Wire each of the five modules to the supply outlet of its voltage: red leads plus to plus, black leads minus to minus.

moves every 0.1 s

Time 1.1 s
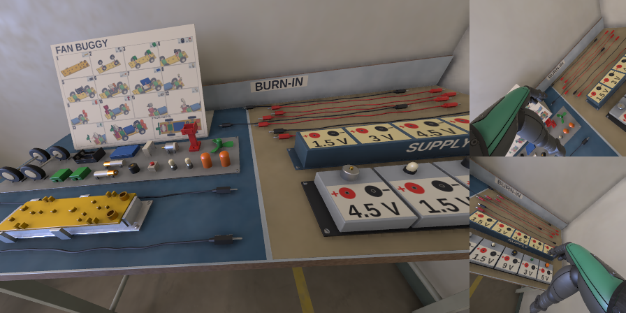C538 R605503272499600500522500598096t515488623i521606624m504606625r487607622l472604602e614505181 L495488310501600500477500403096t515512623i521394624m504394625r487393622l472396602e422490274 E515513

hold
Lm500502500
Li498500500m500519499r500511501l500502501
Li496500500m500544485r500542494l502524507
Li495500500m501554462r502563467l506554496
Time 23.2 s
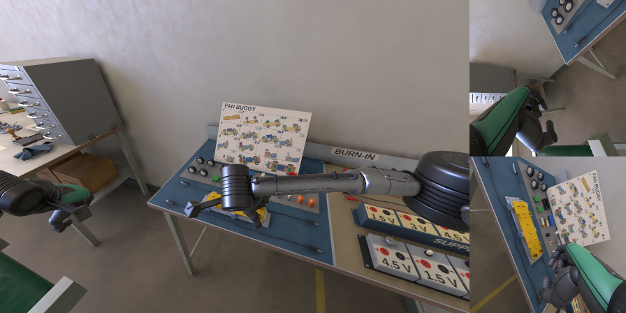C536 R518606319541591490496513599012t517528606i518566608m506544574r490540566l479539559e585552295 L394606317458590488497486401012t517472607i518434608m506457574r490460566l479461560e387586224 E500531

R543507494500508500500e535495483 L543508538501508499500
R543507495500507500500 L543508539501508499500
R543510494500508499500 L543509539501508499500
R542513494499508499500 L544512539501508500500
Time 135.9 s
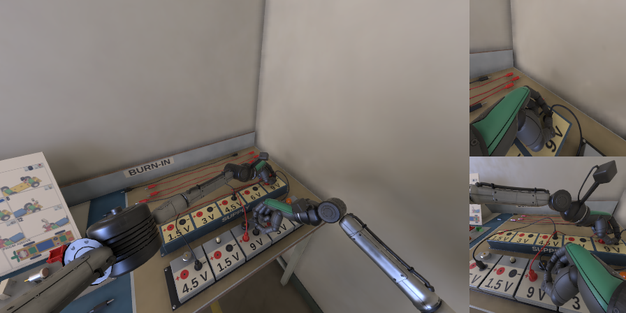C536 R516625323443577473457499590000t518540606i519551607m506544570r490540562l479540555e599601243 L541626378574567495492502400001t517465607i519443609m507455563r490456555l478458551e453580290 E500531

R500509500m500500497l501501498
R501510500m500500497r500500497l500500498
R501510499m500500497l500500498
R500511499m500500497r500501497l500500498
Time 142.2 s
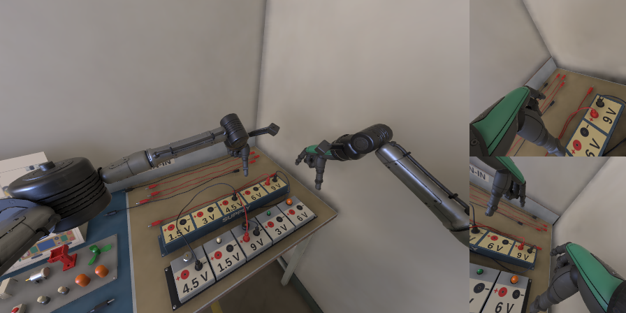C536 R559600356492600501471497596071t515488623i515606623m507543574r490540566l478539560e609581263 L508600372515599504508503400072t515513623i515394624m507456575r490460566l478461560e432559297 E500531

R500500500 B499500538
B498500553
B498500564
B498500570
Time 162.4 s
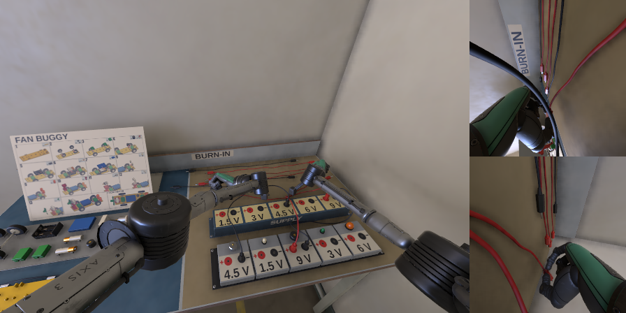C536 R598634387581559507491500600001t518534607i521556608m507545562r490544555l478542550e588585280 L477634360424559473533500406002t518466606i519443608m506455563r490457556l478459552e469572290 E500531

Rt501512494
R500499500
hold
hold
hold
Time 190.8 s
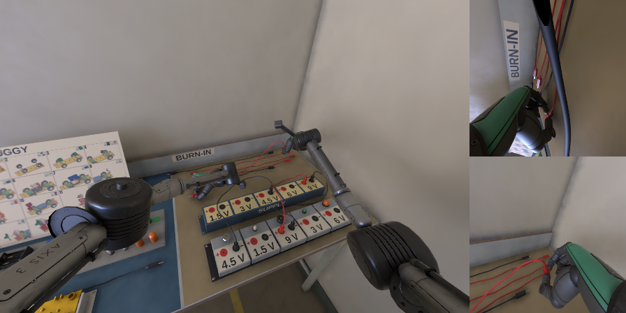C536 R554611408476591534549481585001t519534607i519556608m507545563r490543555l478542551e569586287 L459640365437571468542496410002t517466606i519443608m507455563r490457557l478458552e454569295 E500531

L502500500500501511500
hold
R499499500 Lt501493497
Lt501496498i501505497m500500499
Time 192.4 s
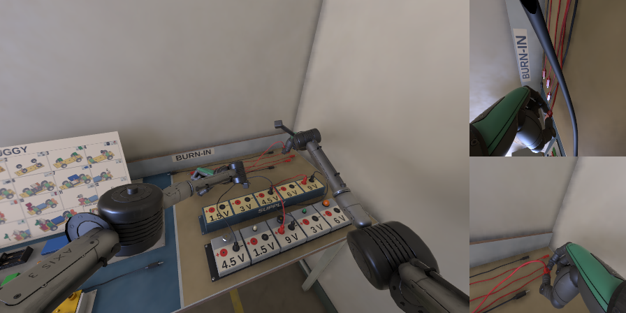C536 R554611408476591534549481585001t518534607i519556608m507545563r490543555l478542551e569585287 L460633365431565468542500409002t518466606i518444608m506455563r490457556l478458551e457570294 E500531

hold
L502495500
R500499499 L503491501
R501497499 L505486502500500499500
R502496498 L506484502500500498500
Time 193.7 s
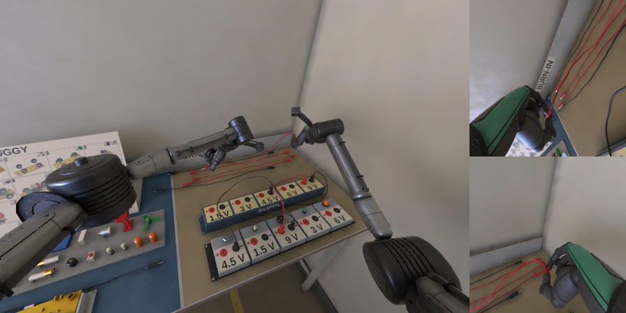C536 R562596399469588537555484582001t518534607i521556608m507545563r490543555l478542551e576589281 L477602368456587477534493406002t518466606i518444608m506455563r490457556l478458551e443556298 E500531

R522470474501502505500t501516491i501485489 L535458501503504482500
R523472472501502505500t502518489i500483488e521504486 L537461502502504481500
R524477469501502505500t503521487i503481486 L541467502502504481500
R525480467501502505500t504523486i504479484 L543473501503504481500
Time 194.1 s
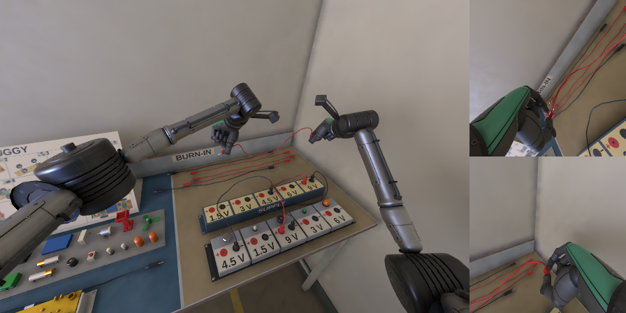C536 R570586390466585540558486580001t517534607i519556608m507545563r490543555l478542551e584592276 L491588369475595482527489404002t518466606i518444608m506455563r490457556l478458551e445551299 E500531

R525485466501502505500t504523485 L544480501504504481500
R524489465501502505500 L544485501503504481500
R522495465501502505500 L544492501503504481500t501488493i502511493
R520499465501502505500 L544496501503504481500e509506498
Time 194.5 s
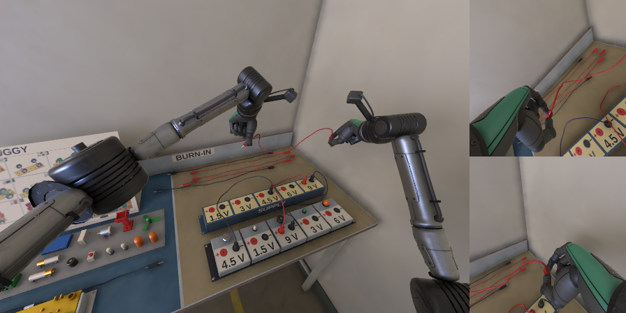C536 R581580374460581543562489578001t517534607i519556609m507545563r490543555l478542551e591596266 L512580370503599488517488402002t518466606i518444608m506455563r490457556l478458551e450551299 E500531

R516504466500501505500 L542502499503504481500t501486492i503513492e505510498
R513508466500501505500 L540505498504504481500t501484491i503515490e503514498
R508512467501502505500 L537510497504504480500t502482489i504517488e500520497
R504515469501502505500 L534513496503505480500t502480487i504519486
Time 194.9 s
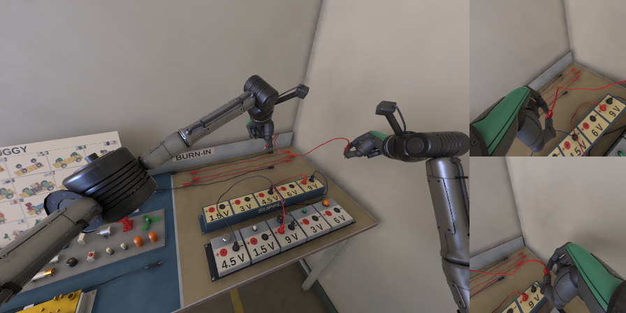C536 R587582362457578544564492576001t517534607i519556609m507545563r490543555l478542551e593602254 L527581370525596492509489401001t518466606i519444608m506455563r490457556l478458551e452556298 E500531

R499520471501502505500 L530517495503505481500t503478486i505520485
R496524473501502505500 L526520494503504481500
R493530476501502505500t504521486i504481485 L522525494503504481500i505520485
R491534478501502505500t503517490i503484489m500501499r500501500 L519530493503504480500t502478485
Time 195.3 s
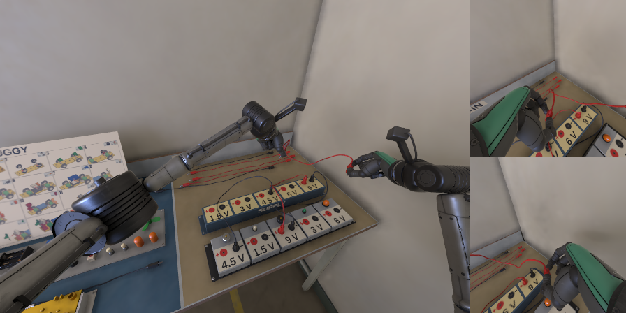C536 R586592349452574548567496574001t517534607i519556609m507545563r490543555l478542551e588609239 L542589368552585494500493400001t519466607i519444608m506455563r490457556l478458551e451568295 E500531

R490540482501502504500t502512493i502488492r500501499l500501499 L515537494503504481500
R491543485501502504500t502511494i502489493 L511541494503504482500
R492543489500502504500 L508541495503503484500e492529484
R495540493500502503500m500499501r500500501l501500501 L505539497502502487500
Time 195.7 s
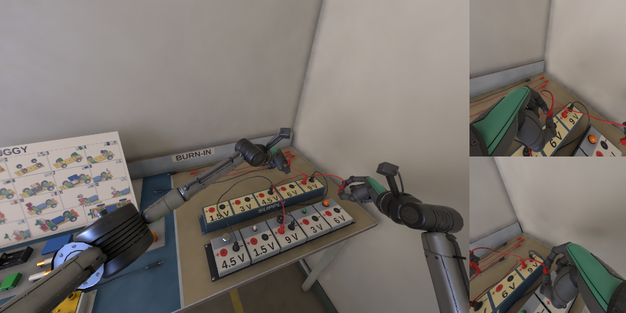C536 R583609343449570550570499572001t518534607i522556608m507546562r490544555l478543550e579613225 L547604366571570494493498400001t519466607i519444608m506455563r490457556l478458551e448581289 E500531

R497534496 L503533498
R498529497500500501500 L502528499501501497500t500479486i504519486
R499522498 L501521499t500484490i504515490m500499499r500499499l500500499
R499517499 L500516499t499488493i502511493r500499498
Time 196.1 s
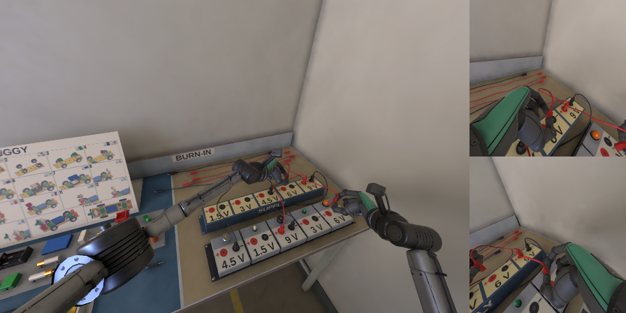C536 R582620342449569551570500571001t518534607i522556608m507545563r490544556l478542551e575614219 L548615366576565494492500400001t519466607i519444608m506455563r490457556l478458551e448586286 E500531

R499510500 L500509500t499490494i502510494r500500499
R499505500 L499506500t499488494i502511494
R500502500 Lt500488494
Rt503511495 L500501500
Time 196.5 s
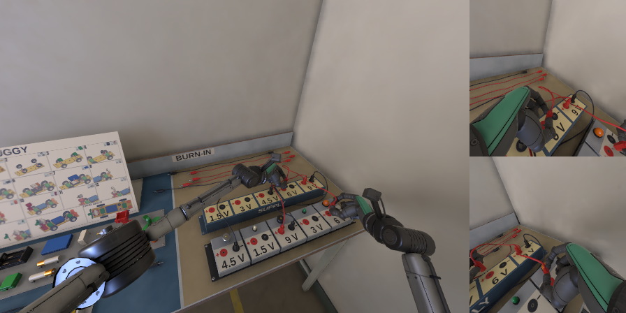C536 R581624342448569550570500571001t518534607i522556608m507545563r490544556l478542551e574614218 L548619366576565494492500400002t518466607i518444608m506454562r490457555l478458550e449587285 E500531

hold
hold
hold
hold
hold
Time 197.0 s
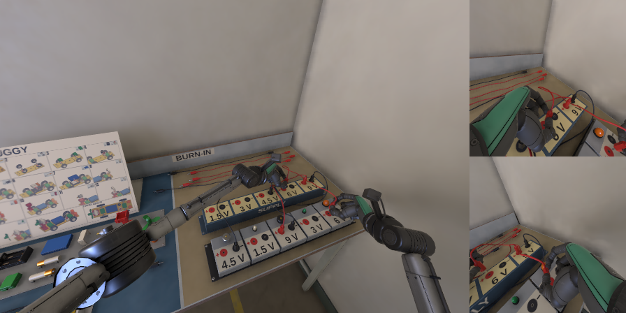C536 R581624342448569550570500571001t519534607i522556608m507545563r490544556l478542551e575614218 L548619366576565494492500400002t518466607i519444608m506454562r490457555l478458550e449587285 E500531

hold
R501504500497500500500 L499503500502500500500
R502507500494500501500 L499507500503500500500
R501507500495500501500 L499508500
R500506500 L500506501501500500500
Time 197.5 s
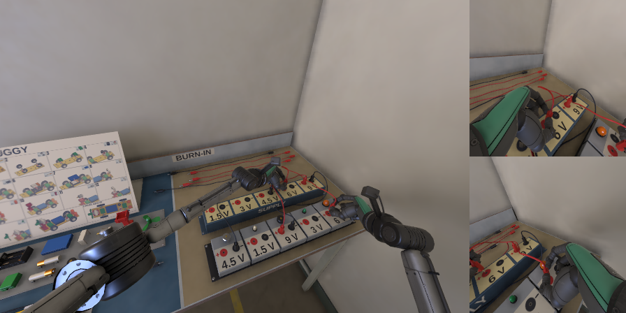C536 R582626342448571547570505571001t519534607i522556608m507545563r490544556l478542551e575614220 L548621366575565496492503400002t518466607i519444608m506454562r490457555l478458550e449588284 E500531

R500505500499500500500 L500504501
R500504500 L500504500
R500503500t503511494i498489492 L500503499
R500503499
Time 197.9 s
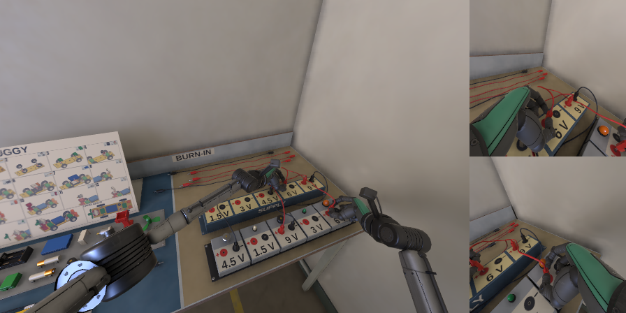C536 R582628342448572546570505571001t519534607i524556608m507545563r490544556l478542551e575614220 L548623366575565496492503400002t518466607i519444608m506454562r490457555l478458550e449588284 E500531

R500502499 L500501500501500502500
L500501500501500504500
L500500500500500506500
L500500500500499507500
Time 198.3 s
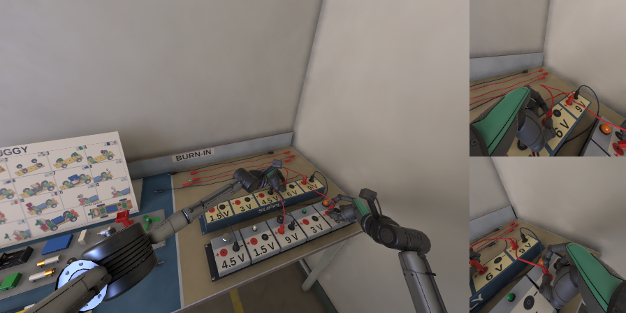C536 R582629342448572546570505571000t519534607i527554608m507545563r490544556l478542551e575614220 L548623366572569496492504400002t518466607i519444608m506454562r490457555l478458550e450588285 E500531

L499500500501499506500
Rt504514493i495487491l500499500 L499500500501500505500
Rt505516491i496485489
Rt505518489i498483487 L500501500500500502500
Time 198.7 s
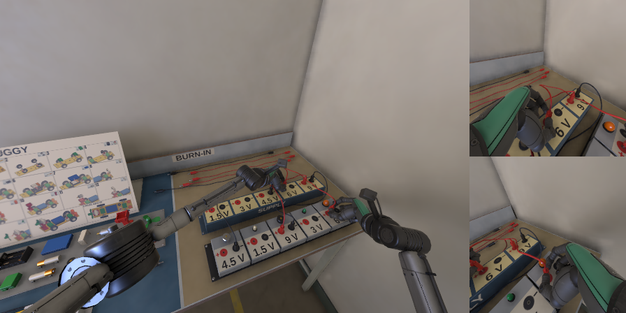C536 R582629342448572546570505571001t521534607i520556608m507545563r490544556l478542551e575614220 L548624366567574497492504400002t518466607i519444609m506454562r490457555l478458550e451587285 E500531

Rt503516491i502486491
Rt501518490i503486491 L499501500t501486492i503514491m500501501r500500501l500500501
Rt501520488i504484489 Lt501484491i503516490
Rt501522486i504482487 Lt502482489i504518488
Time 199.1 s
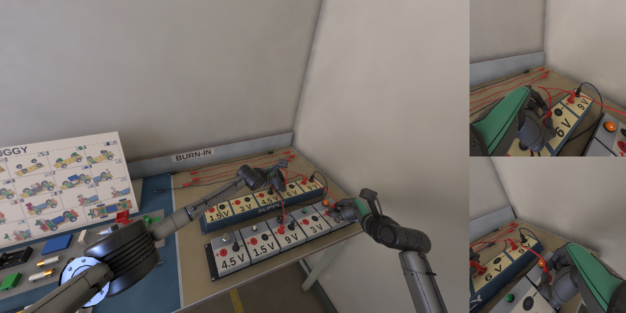C536 R582629342448572546570505571001t522535607i519556608m507545563r490544556l478542551e575614220 L548624367567574497492504400001t518466607i519444608m506455562r490457556l478458551e451587285 E500531

Rt501523485i505480486 Lt502479487i504519486
Lt502477486i504521485
Lt502477485i505522484
R498499500
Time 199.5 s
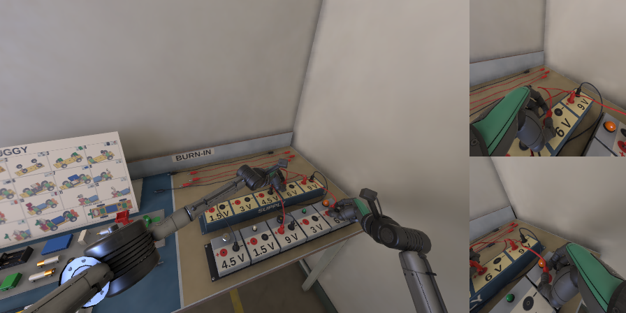C536 R582629342448572546570505571001t522535607i518556608m507545563r490544556l478542551e575614220 L548624367567574497492504400001t518466607i519444609m506455563r490457556l478458551e451587285 E500531

R498497500
R498495500501500498500
R499493500502500495500t500520487i504482487
R499495500503500493500t499516491i503486491m500501499r500500499l500501499
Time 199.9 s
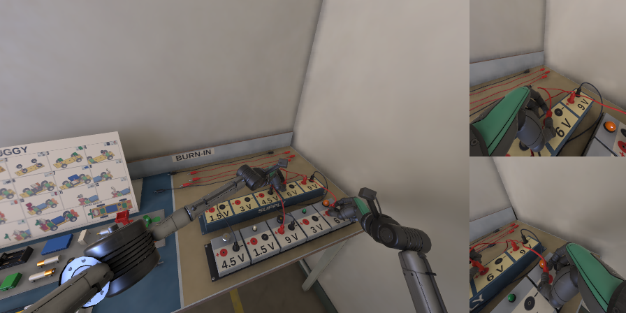C536 R582627342450573547570502571001t522535607i518556608m507545563r490544556l478542551e575614220 L548624367567574497492504400001t518466607i518444609m506455563r490457556l478458551e451587285 E500531

R499497500504500493500t498511494i502490494
R499498500503500495500
Rl501500500
hold
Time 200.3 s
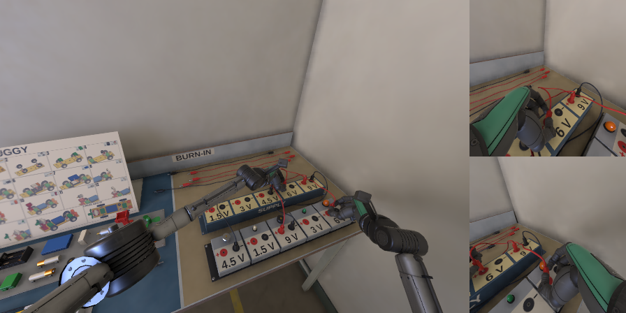C536 R582626342455574550570495571001t521535607i518557608m507546562r490544555l478542550e574614218 L548624367567574497492504400001t518466607i518444609m506455563r490457556l478458551e451587285 E500531

hold
R501500500502500498500
R501500500504500497500
R500502499503500497500e505498493
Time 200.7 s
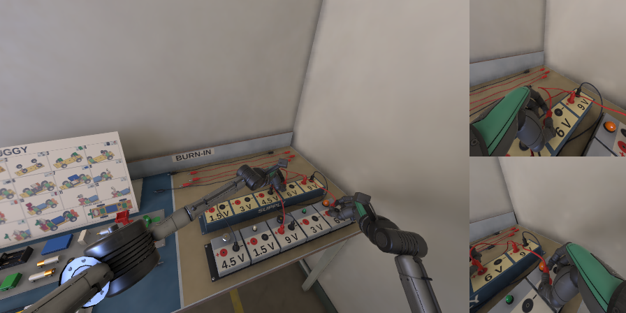C536 R582626342457574552570491571001t521535607i518557608m507546562r490544555l478542550e573614217 L548624367567574497492504400001t518466607i518444609m506455563r490457556l478458551e451587285 E500531

R499504500
R500504500
R500504500
R500503500
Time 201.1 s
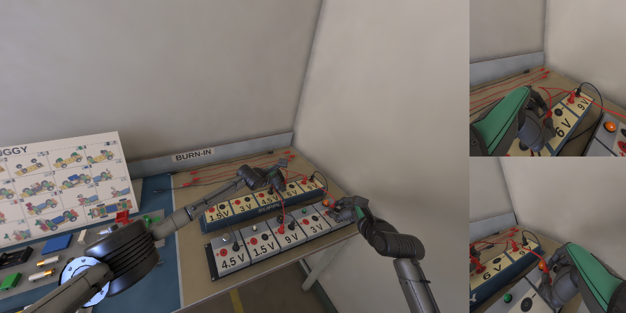C536 R582628342458574552570490571001t521535607i518557608m507546562r490544555l478542550e575613216 L548624367567574497492504400001t518466607i518444609m506455563r490457556l478458551e451587285 E500531

R500503500
hold
hold
R500501500t498512494i502488493m500499501r500500501l500499501
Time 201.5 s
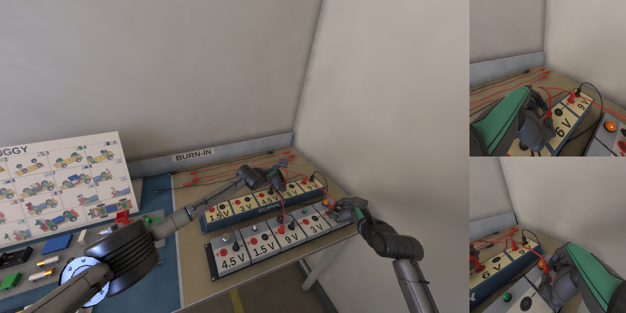C536 R582628342458574553570490571001t521535607i518557608m507546562r490544555l478542550e575613216 L548624367567574498492504400001t518466607i518444609m506455563r490457556l478458551e451587285 E500531

Rt498511494i502490493
Ri500488492
Rt501514492i499486491
Ri503487492r500500499
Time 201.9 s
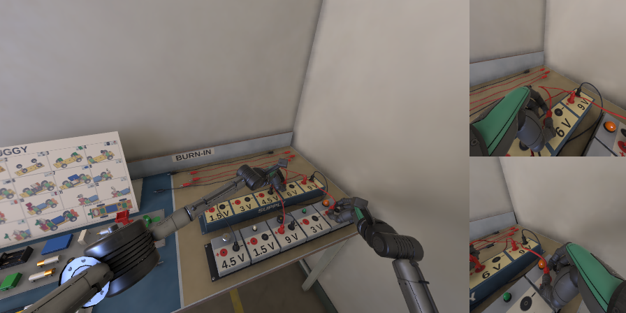C536 R582629342458574552570490571001t519534607i518556608m507545563r490544556l478541551e575613216 L548624367567574497492504400001t518466607i518444609m506455563r490457556l478458551e451587285 E500531

Rt500511494i502490494
hold
R500500501499500500500
R500501501496500500500 L499501500500500498500
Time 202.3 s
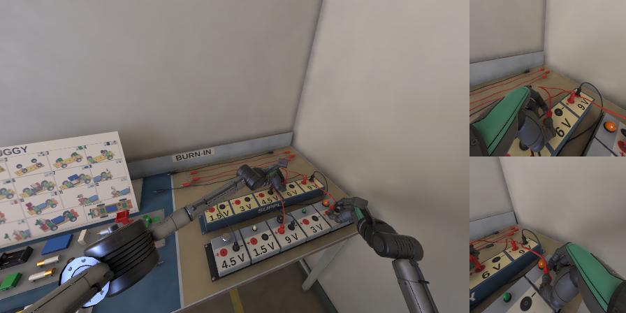C536 R582629342458574552570490571001t519534607i518556608m507545563r490543555l478541551e575613216 L548624367567574497492504400001t518466607i518444609m506455563r490457556l478458551e451587285 E500531

R500502502496500500500 L499502500
R500504501 L499504500
R500506500t500513493i502489493 L500506499
R500508500t501515492i503487492 L500508499501500500500t502476484i505522483
